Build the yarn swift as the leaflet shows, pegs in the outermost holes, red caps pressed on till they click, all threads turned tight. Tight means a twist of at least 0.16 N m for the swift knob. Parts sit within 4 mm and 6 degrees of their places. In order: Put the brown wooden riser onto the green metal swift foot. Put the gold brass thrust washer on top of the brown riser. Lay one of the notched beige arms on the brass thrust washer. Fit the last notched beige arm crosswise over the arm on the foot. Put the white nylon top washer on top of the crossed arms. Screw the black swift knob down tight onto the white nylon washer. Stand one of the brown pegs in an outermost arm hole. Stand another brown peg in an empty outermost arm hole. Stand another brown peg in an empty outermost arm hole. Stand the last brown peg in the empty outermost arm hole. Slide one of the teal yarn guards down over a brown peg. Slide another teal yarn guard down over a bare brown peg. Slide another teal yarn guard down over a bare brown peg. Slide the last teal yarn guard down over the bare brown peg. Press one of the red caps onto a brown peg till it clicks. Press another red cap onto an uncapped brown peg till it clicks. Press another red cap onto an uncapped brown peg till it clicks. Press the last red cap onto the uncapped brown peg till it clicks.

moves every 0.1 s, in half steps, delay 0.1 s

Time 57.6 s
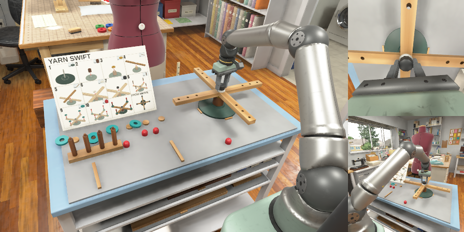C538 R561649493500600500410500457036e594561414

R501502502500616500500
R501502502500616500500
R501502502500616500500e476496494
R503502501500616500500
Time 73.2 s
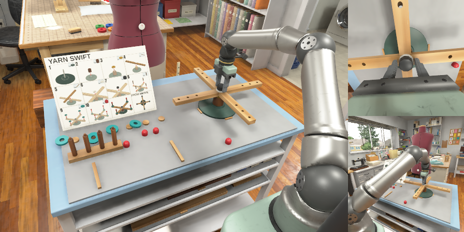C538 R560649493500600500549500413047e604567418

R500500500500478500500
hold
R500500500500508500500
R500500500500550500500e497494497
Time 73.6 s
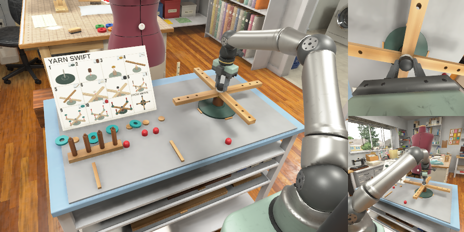C538 R561649494500600499565500424036e605568418

R500500500500594500500
R500500500500614500500
R500500500500616500500
R500500500500616500500
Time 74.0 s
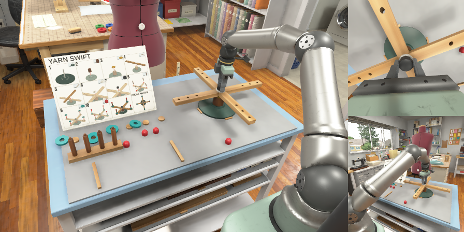C538 R561649494499600500499500400036e602566417

R500500500500616500500e476488492
R500500500499616498500
R500500500499618498500
R500500500500618500500
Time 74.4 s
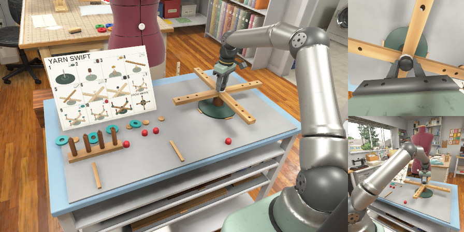C538 R560649494500600500422500438036e596563415

R500500500500616500500
R500500500500616500500e476492494
R502500499500616500500
R502500499500616500500
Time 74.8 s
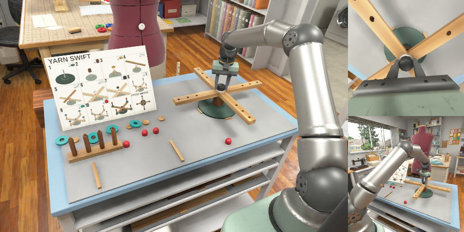C538 R560649494500600500406499533036e589560413

R502500499499618498500
R502500499499618498500
R502500499500616500500
R502500499500616500500e477498496
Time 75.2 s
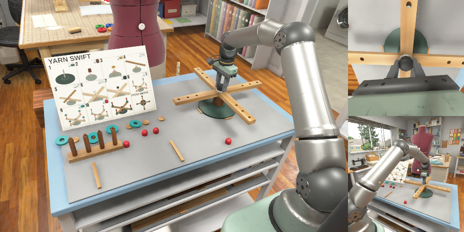C538 R560650494500600500458500591036e583559412

R502500499499616498500
R502500499500618500500
R502500499500618500500
R502500499498616501500
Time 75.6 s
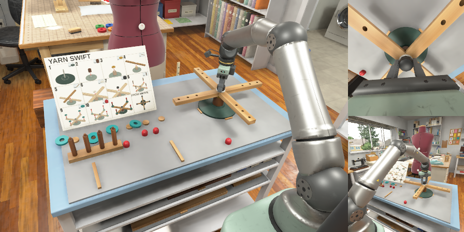C538 R560650494500600500544500590036e577558410

R502500499498610501500
R500500500499570498500
R501500502499526498500
hold
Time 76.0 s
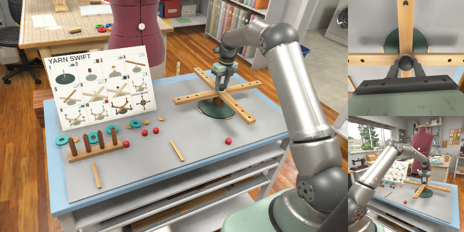C538 R561650493500600500588500547037e571559409

hold
R500502500500502500517
hold
hold
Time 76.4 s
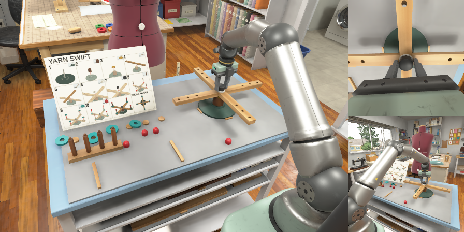C538 R561650493500600500589500546054e571559409

hold
R500494500
R500472500
R497448499500498500500
R491444495500488500500
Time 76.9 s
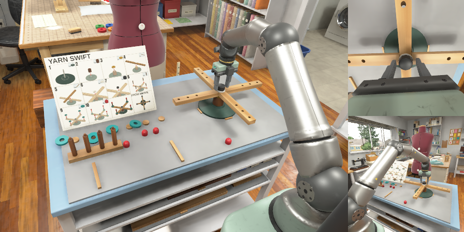C538 R561647494500600500589500545054e571559409

R480454486499476498500
R451474468497460497500e495478476
R423490446497446497500e486476469
R409502439499440496500e473478465
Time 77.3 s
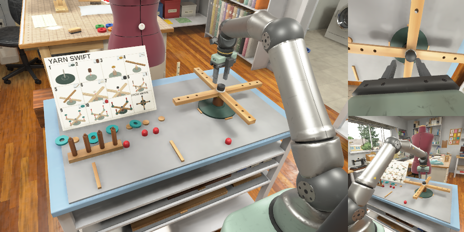C538 R555637490501600499579500561054e571554405

R407504438499440496500e470482469
R421504447499452496500
R436506456499462496484
R434506457499460496500
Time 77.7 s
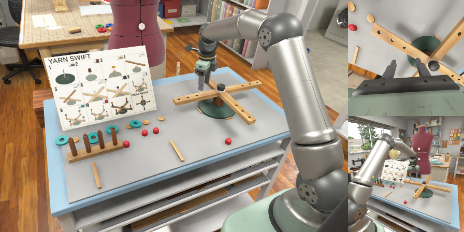C538 R536638477505600499546498589054e565550398

R425508450499454498500
R410508441499446498500
R402508435499440496500
R398510432498438494500
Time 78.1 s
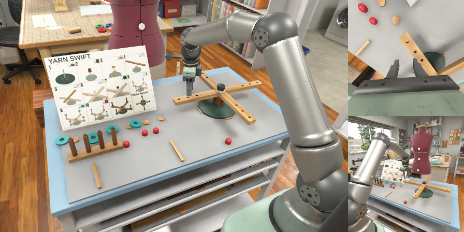C538 R519639466507600501512498599038e559549393

R398510432500440496500
R397510435501440497500e466508485
R399508434501438497500e465512488
R399510434502438495500e457518484
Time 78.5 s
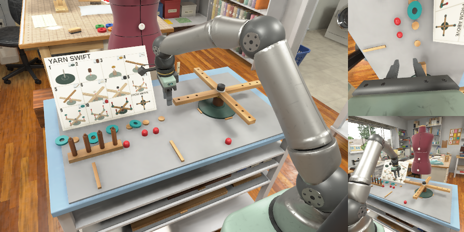C538 R496642451509599505465499594038e551550389

R396510433503438497500
R395508436503438497500
R397508435503440497500
R397510435503440497500
